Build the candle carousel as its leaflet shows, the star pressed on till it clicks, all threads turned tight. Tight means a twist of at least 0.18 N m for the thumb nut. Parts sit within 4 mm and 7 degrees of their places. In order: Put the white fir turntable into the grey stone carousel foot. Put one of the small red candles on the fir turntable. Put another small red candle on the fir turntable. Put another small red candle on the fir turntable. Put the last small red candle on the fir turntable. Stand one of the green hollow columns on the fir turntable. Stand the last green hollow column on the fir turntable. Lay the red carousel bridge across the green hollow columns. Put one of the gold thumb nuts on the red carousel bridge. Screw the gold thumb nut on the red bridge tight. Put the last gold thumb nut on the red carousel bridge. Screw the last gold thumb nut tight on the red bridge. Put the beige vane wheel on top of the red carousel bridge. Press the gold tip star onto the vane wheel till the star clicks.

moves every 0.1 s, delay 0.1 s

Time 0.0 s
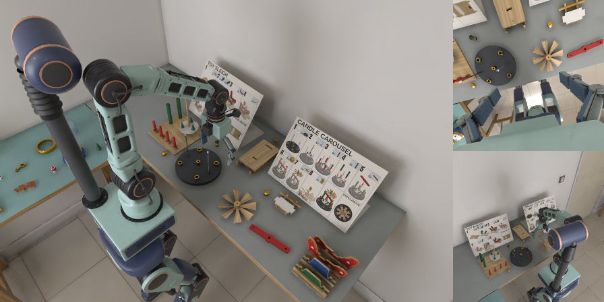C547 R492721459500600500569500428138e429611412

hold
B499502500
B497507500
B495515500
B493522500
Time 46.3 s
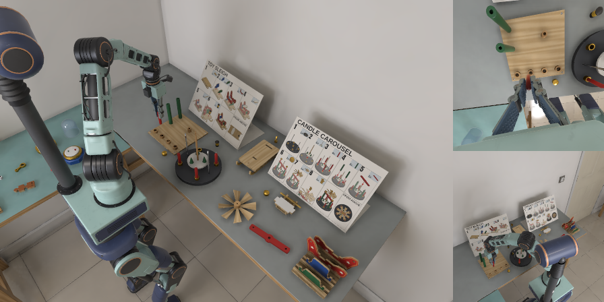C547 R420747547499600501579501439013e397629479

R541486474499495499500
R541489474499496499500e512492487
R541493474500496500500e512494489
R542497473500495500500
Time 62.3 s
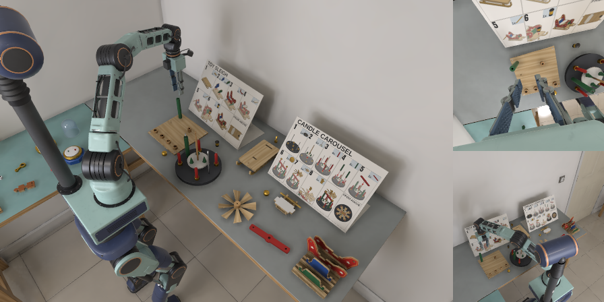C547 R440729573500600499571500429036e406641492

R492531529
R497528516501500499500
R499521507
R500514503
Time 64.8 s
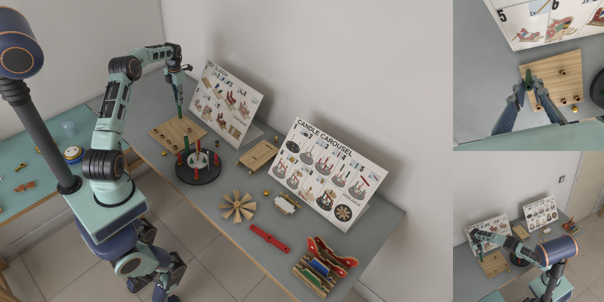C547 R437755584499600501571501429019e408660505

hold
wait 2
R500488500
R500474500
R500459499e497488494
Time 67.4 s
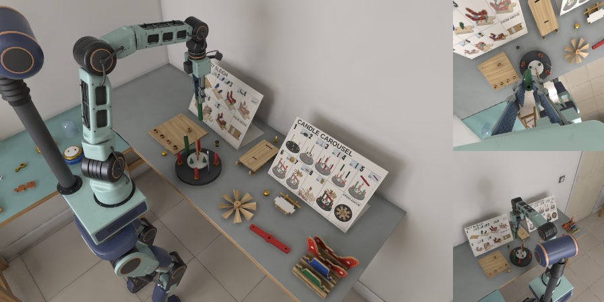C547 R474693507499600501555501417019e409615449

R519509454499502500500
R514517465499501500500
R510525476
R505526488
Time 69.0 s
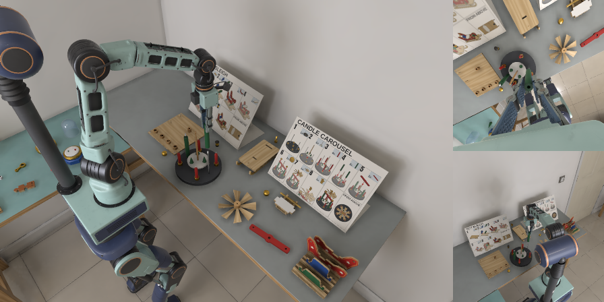C547 R481708484500600501552501415019e409613439

R500516500
R500515500
R500510500
R500507500
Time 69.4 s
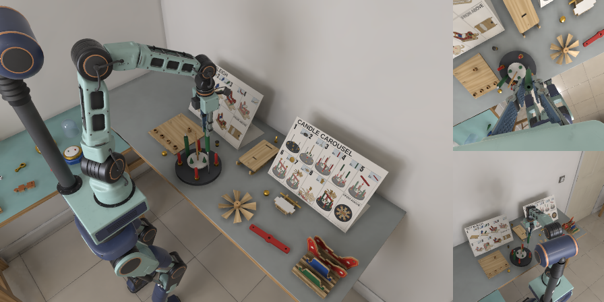C547 R482714484500600501552501415019e410613442

R500505500
R500503500
hold
hold
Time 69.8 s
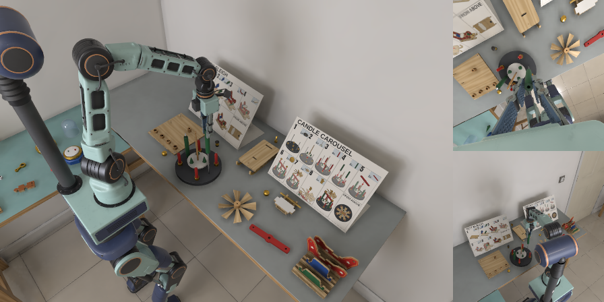C547 R482716484500600501552501415019e411613442

R500511500
R500523500
R500532501
R500537500
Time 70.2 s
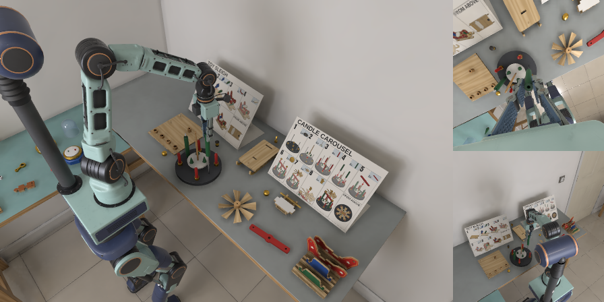C547 R482723484500600501552501415019e412614445

R500539499e508508521
R500539500500500499500
R500538500
R500536500
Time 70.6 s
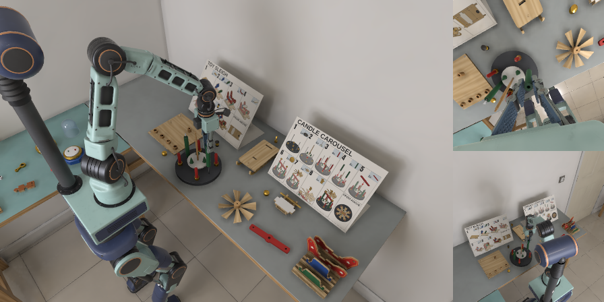C547 R482740484500600500552500415019e416618454

R500529500
R500519500
R500510500
R500506500
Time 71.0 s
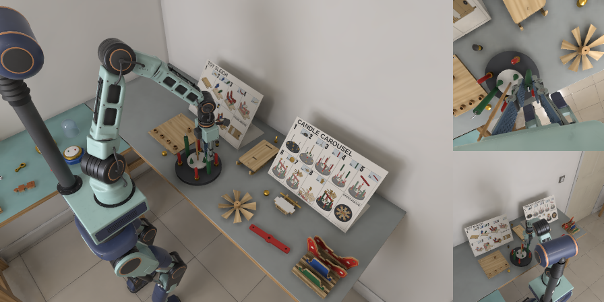C547 R482751484500600501552500415019e421621460

hold
hold
R500500500500500500514
hold
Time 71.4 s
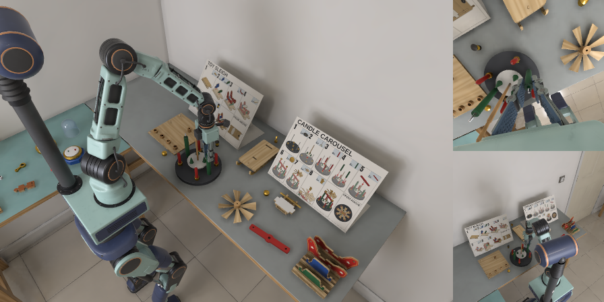C547 R482752484500600501552500415019e421622461

hold
hold
R500498500500501500500
R500488500500503500500
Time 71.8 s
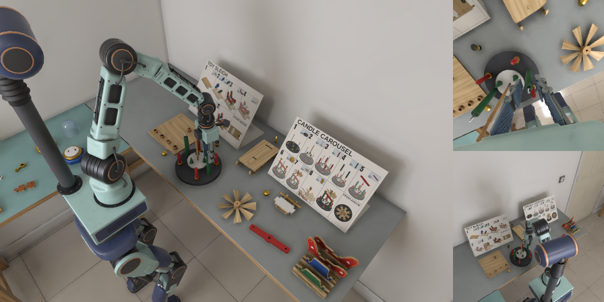C547 R482752484500600501552500415033e421622461

R500475500500506500500
R500461500500510500500
R502453498500513500500
R512454490500515501500
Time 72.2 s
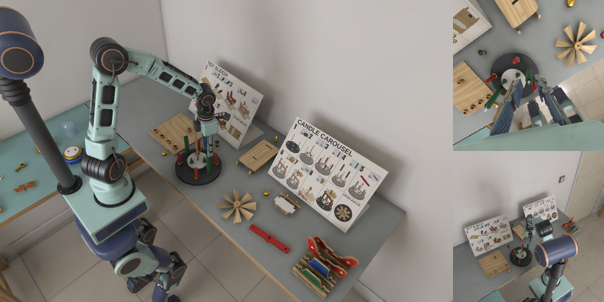C547 R482739484501600501542501409033e417618456

R523463480499515501500
R533480471499515501500
R537496466500514500500
R539505464500515500500
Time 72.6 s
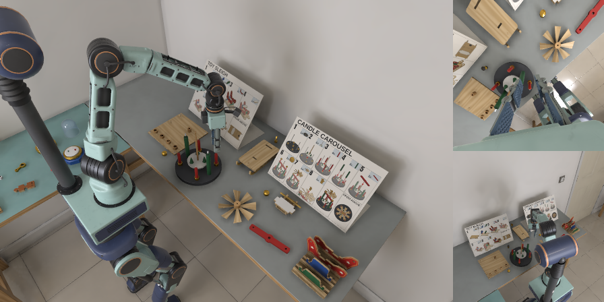C547 R493726474500600501520501402033e416616450

R538509463499515500500e527513516
R536513461499515500500e529515514
R534515460500514499500e531515508
R532515458500514499500
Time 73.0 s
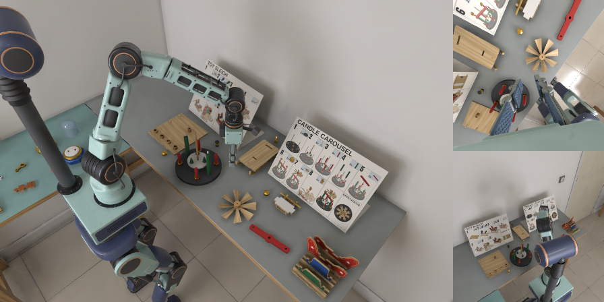C547 R509730458499600500498500400033e428622456

R530517457500515499510
R528519459500514499500
R527519459499514499500
R527520459499515499500
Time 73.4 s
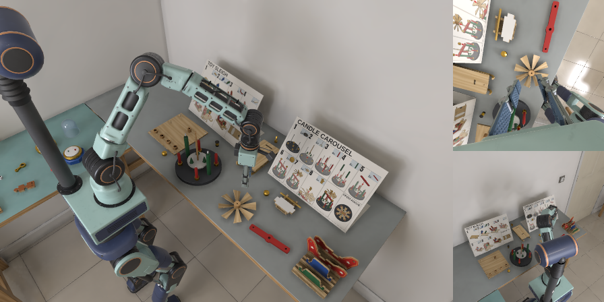C547 R522738439499600501476501403043e443629456

R527521460499514499500
R527522460500514499500
R528524460500515499500
R528525460500515500500e534532486
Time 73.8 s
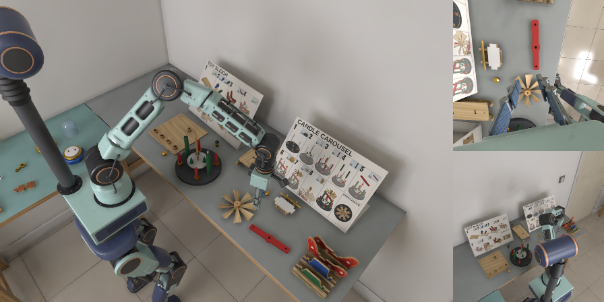C547 R535748421500600501455500411043e459640452

R527526463499513499500
R527529465499510499500
R524531470500505499500
R517531478
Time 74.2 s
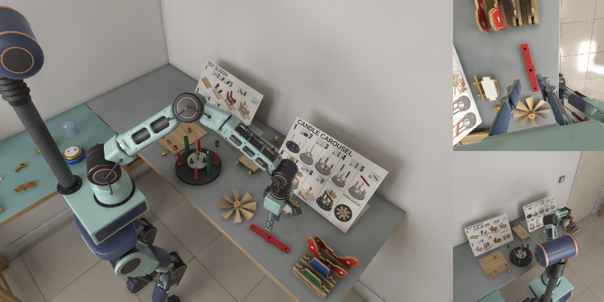C547 R546760405499600500440499420043e473655444

R511529486
R505520495
R501514498
R500506500
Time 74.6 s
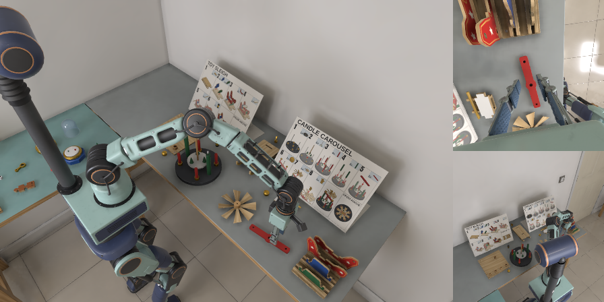C547 R551771400499600500440500420043e480665438

hold
hold
hold
R500508500
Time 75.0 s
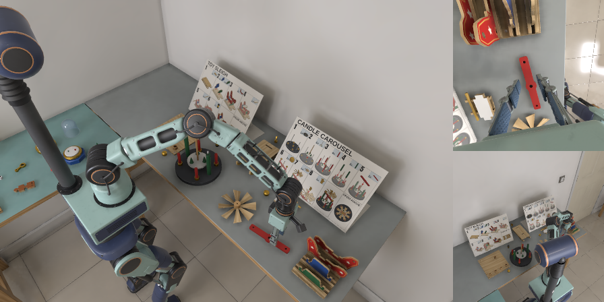C547 R551772400500600500440500420043e480665438

R500516500
R500521500
R501518500
R500513500
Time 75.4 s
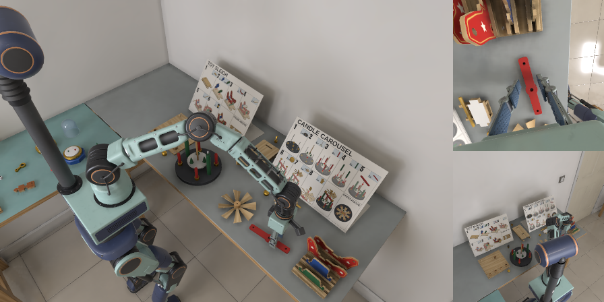C547 R551779400500600500440500420043e482668437

R500507500
R500503500
hold
R500500500501500500475
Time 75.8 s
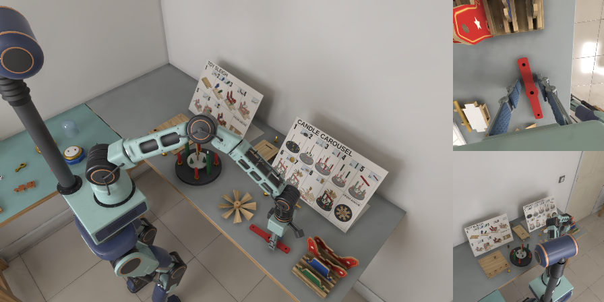C547 R551781400500600500440500420043e482670437

hold
R500500500
hold
hold
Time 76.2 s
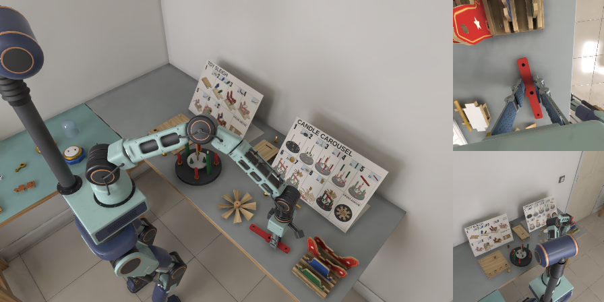C547 R551781400500600501440501420023e482670436

hold
R500501500500500500493
R500501500500500500504
hold
hold
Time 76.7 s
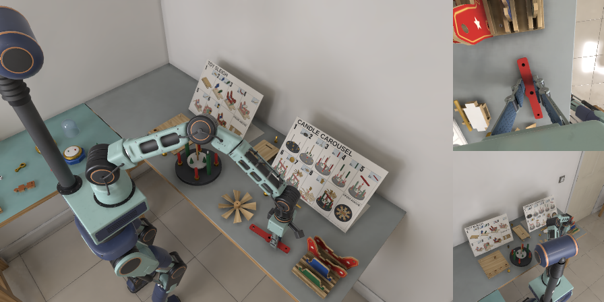C547 R551782400500600501440501420023e482670436

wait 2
R498489501
R496476504e492485509
R491463510
R485458517
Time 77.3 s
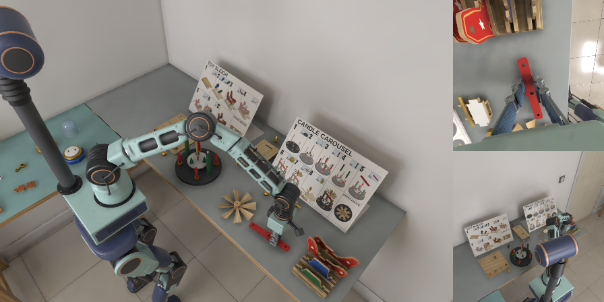C547 R550776401500600501440501420023e481667438

R480457523499501500500
R477459527500502501500
R474463530500502501500
R473467530500502501500
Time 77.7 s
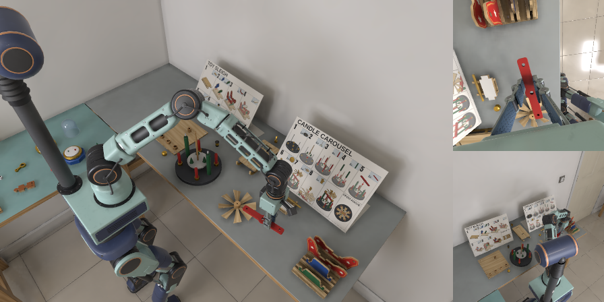C547 R542758410501600501439501421023e470651446

R473468531
R473468532500502501500
R473469532e466477516
R473468533500502501500
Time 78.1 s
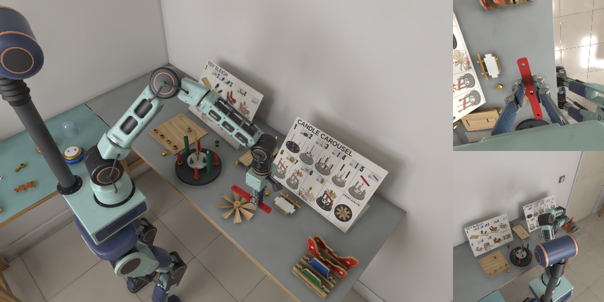C547 R530744424501600500437501422023e455637454

R473467533
R474468532500502502500
R475469533
R475469534501502501500
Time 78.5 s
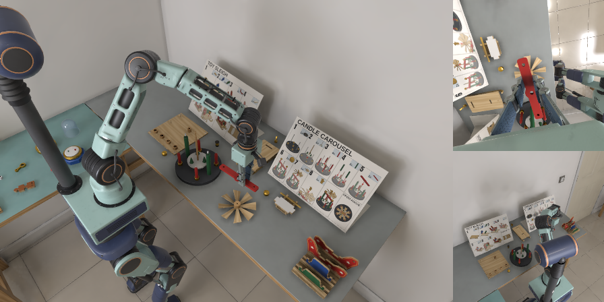C547 R517730438501600500435501424023e438627458

R473469534
R472471534500501501500
R472474534500502501500
R470477535500502501500e469489488
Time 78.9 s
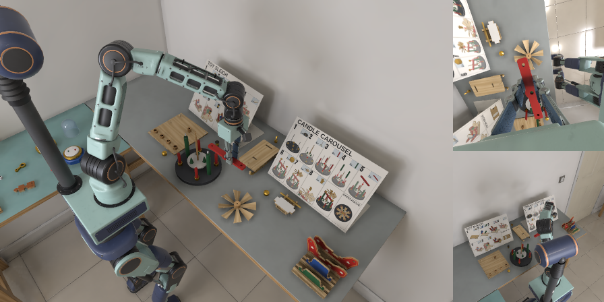C547 R505716453501600501433501425023e422619455

R467480535
R464483536500501501500
R462487535500502501500
R461492535501502501500
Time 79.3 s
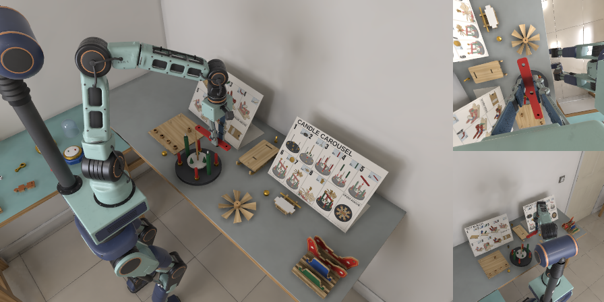C547 R491707468500600500432500427023e409614446

R462498533
R464505532500501501500
R472515525
R481523517
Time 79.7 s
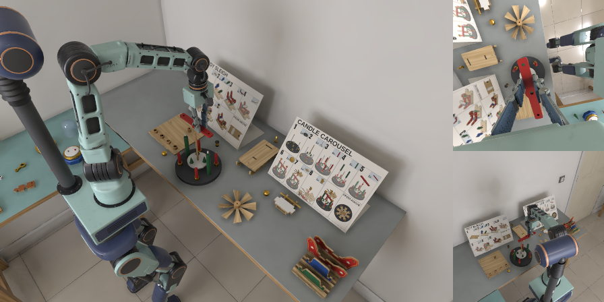C547 R474706482500600500430500429023e405612435

R491524508
R497522502
R500515500
R500509500
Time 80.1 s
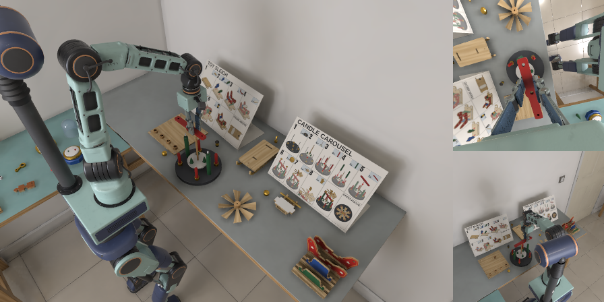C547 R469716487499600500430500429023e404612439

R500504500
hold
hold
R505500505501501499500
